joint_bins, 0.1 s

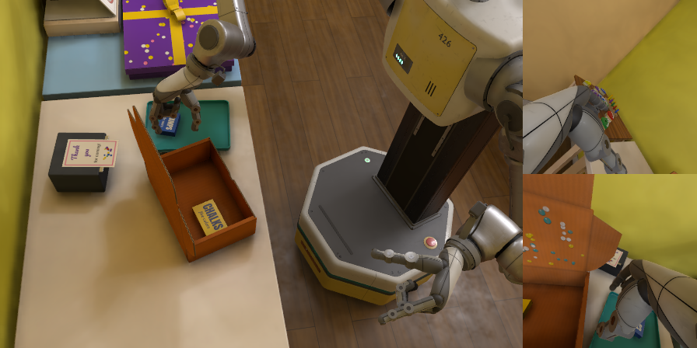R joints 96 63 -110 123 42 -57 131, 661 -162 99, 10 29 -95, 92 -39 -2, 44, tips 12 10 134, 16 92 135, 7 47 80, -11 43 71. L joints -6 27 39 140 -141 61 -92, 506 390 214, 86 -49 -15, -49 -87 -2, 73, tips 9 10 133, 16 -110 135, 6 -47 81, -10 -43 71. Torso joints 619. Base. Camera 870 545 1016, -30 -46 -84, -88 47 5

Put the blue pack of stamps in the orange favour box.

125 132 125 129 127 123 131 107 128 128 128 128 128 128 128 128 128 128 128 128 128 128 128 128 128 128 128 179 128 128 128 128 128 128 128 128 128 128 128 128 128 128 128 128
